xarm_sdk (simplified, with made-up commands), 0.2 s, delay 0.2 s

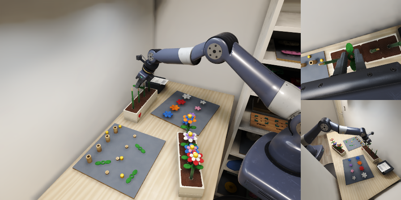R 817 74 192, 47 18 -86, 36 -93 0, 20. Base. Camera 86 654 733, 60 -56 -57, -68 -73 -1
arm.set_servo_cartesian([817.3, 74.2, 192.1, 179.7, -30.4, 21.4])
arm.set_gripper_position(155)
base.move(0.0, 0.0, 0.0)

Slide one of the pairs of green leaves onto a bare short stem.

arm.set_servo_cartesian([817.4, 74.6, 170.5, 179.8, -30.4, 21.4])
arm.set_gripper_position(81)
